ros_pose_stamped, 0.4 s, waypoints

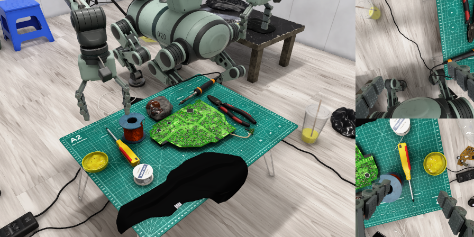R 463 -642 404, 8 -3 -100, -46 -89 -1, 93. L 480 -43 467, 0 0 -100, 0 -100 0, 116. Camera 1059 -913 877, -59 52 -62, 66 75 0
right_pose: {position: {x: 0.4629, y: -0.6423, z: 0.4041}, orientation: {x: 0.970, y: -0.237, z: 0.043, w: 0.007}}
right_gripper: {position: 0.0930}
left_pose: {position: {x: 0.4796, y: -0.0431, z: 0.4667}, orientation: {x: 1.000, y: 0.001, z: 0.000, w: 0.000}}
left_gripper: {position: 0.1160}

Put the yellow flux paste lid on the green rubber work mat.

right_pose: {position: {x: 0.4894, y: -0.7145, z: 0.3569}, orientation: {x: 0.937, y: -0.343, z: 0.066, w: 0.023}}
right_gripper: {position: 0.0899}
left_pose: {position: {x: 0.4797, y: -0.0431, z: 0.4665}, orientation: {x: 1.000, y: 0.001, z: 0.000, w: 0.000}}
